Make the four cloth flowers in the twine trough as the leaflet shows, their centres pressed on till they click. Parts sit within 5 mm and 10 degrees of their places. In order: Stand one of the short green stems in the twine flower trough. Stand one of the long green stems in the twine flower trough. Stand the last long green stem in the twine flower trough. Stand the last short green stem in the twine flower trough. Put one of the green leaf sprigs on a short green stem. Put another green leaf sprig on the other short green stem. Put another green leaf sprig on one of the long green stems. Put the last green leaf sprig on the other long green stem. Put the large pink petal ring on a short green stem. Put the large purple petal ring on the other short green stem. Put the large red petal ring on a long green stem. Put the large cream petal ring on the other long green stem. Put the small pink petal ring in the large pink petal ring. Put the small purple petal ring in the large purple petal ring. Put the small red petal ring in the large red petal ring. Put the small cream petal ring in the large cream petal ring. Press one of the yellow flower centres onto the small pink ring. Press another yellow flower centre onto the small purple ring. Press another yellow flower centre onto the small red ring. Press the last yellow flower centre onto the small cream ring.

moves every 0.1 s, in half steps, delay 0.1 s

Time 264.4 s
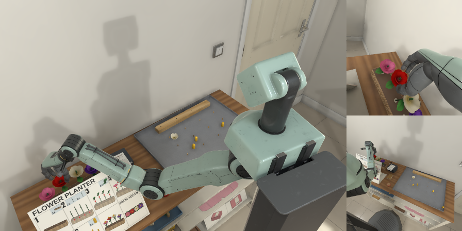C542 R373755429499600500405499530053t519520649i531592650m509592650r487549580e479736408

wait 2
R500488500t500498500i500502500m500501500
R503476504t500497500m500502500
R515468522500502500500i500502500
R532468545500504500500t500499500
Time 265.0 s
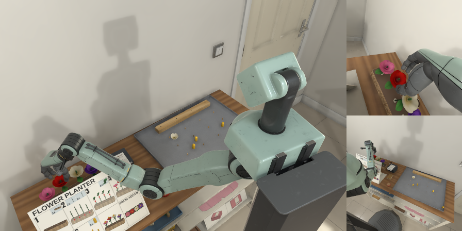C542 R373753429499600500405499530055t519519649i531593650m509593650r487549580e479735408

R552472572498508499500
R568478589498512499500
R576482594498514499500
R581486594501516498500
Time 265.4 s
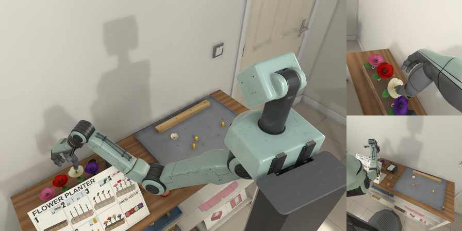C542 R386746446499600500407499537057t519518649i531594650m509594650r487549580e484738417

R586494593501518498500
R591502588499520497500
R596510582499522497500
R599516577501524498500
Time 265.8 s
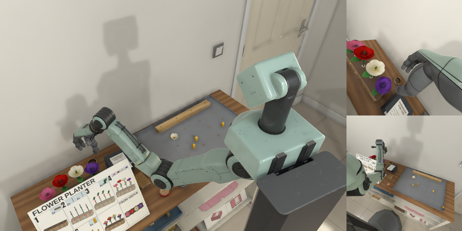C542 R402745463499600500412499548057t519518649i531594650m509594650r487549580e491743424

R602524572501526498500
R602530567499526497500
R603534565499526497500
R604538564499526497500
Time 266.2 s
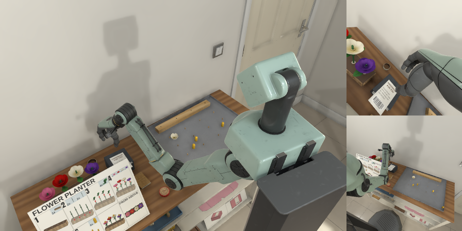C542 R427750481499600500424499565057t519518649i531594650m509594650r487549580e507753428

R603542561501526498500
R603544558501526498500
R603544558499526497500
R601544562499526497500
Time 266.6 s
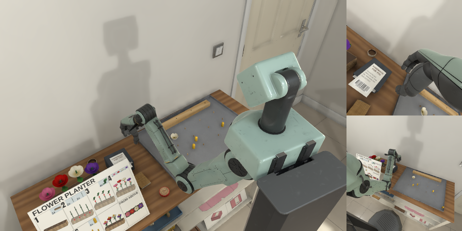C542 R447758493499600500436500577057t519518649i531594650m509594650r487549580e517758428

R600546564501524498500
R600546564501522498500
R599544565501522498500
R596544566501520498500
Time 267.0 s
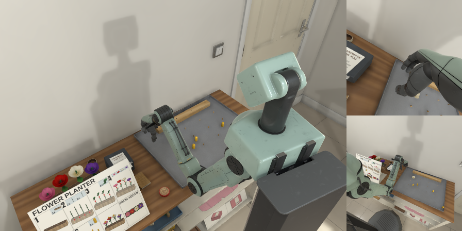C542 R469768506500600499452500587057t519518649i531594650m509594650r487549580e529763428

R595544568500516500500
R591540568500514500500
R579534559503512499500
R563528548503508499500
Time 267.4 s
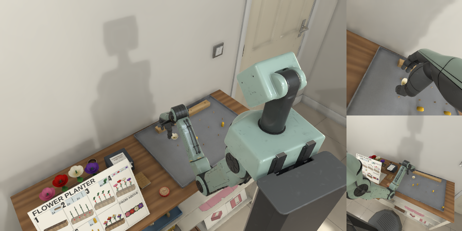C542 R493779523499600499465501594057t519518649i531594650m509594650r487549580e540765430

R542518532501504498500
R525510521501502498500
R511504508
hold
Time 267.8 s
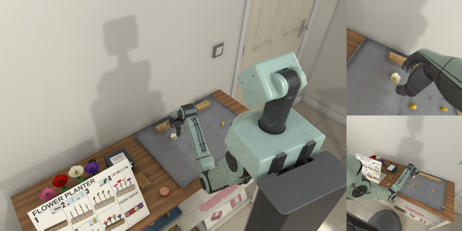C542 R501782529500600499467501594057t519518649i531594650m509594650r487549580e542765432

R500500500
hold
hold
R496508503
R491518504
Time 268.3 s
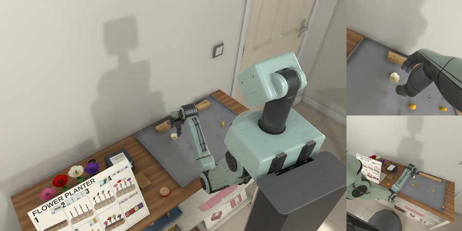C542 R501782530500600499467501594057t519518649i531594650m509594650r487549580e542765431

R487534507
R485546510502502501500
R489550508
R494544503
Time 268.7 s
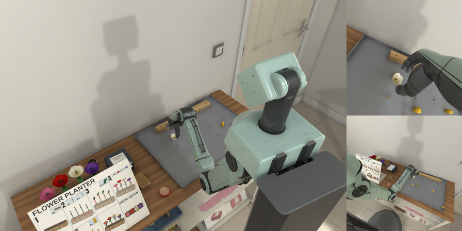C542 R499789531500600499468500595057t519518649i531594650m509594650r487549580e542765430

R499532502
R500522500
R501512498
hold
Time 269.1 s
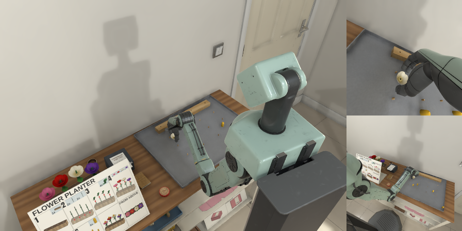C542 R498797532500600500468500595057t519518649i531594650m509594650r487549580e542766428

hold
Rt500502500i500498500m500499500
Rt500506500i500495500m500495500
Ri500495500m500492500
Rt500505500i500495500m500495500
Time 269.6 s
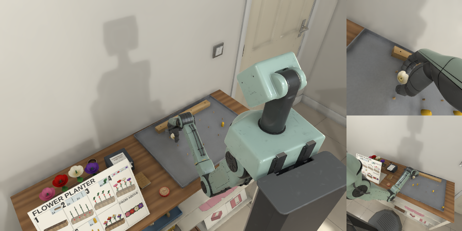C542 R498797532500600500468500595053t519520649i531592650m509592650r487549580e543766428

Rt500504500i500495500m500495500
Rt500504500i500495500
Rt500504500m500497500
Rr500500499
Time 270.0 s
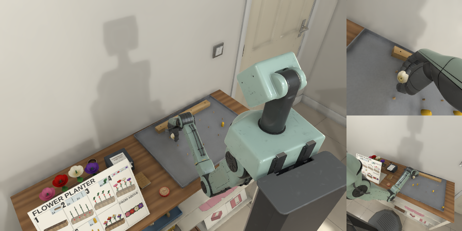C542 R498797532500600500468500595040t520526649i531585650m509585650r487549580e543766428

Rr500500497
Rt500503499i500498499m500497499r500500496
hold
Ri500498500r500500498
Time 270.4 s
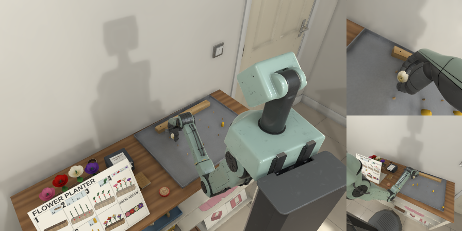C542 R498797531500600500468500595037t520527649i531583650m509584650r487549576e543766428

R500498500t500503500
R500492500
R500482500r500501499
R500466500
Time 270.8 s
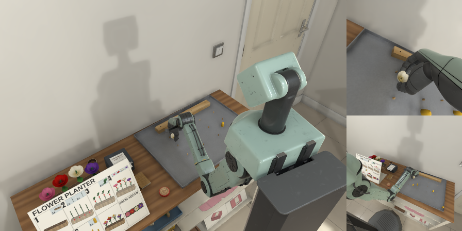C542 R498797531500600500468500595036t520528649i531583650m509584649r487549575e542766428

R500456500m500499500
R499462502t500502500r500500501
R500476500t500501500
R500488500i499500500r500499502
